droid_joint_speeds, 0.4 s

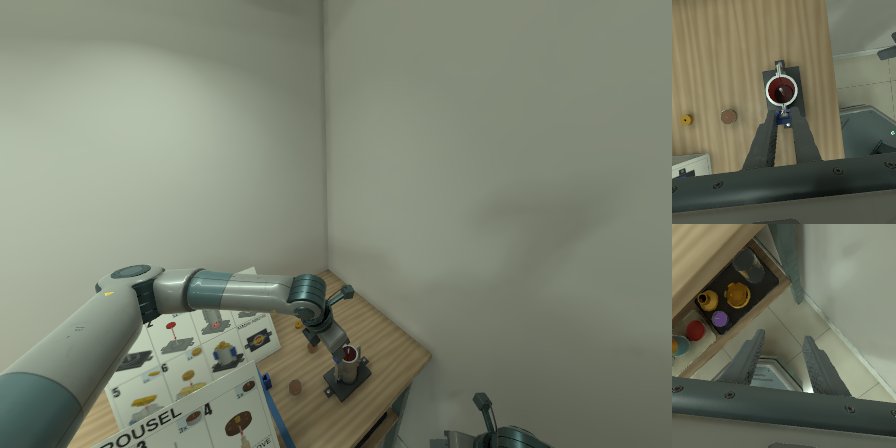R joints 16 59 -59 132 -153 69 76, 407 -259 782, 34 16 -93, -11 -97 -21, 56. L joints 78 29 -90 121 -115 78 45, 529 26 966, 20 -22 -96, -74 -67 0, 20. Torso joints 791. Base. Camera 146 4 1546, 89 5 -45, 6 -100 0

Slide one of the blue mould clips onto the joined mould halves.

[0.00, 0.00, 0.00, 0.00, 0.00, 0.00, 0.00, 0.56, -0.01, 0.00, -0.01, -0.01, -0.02, -0.01, 0.00, 1.00, 0.000, 0.000, 0.000, 0.000]
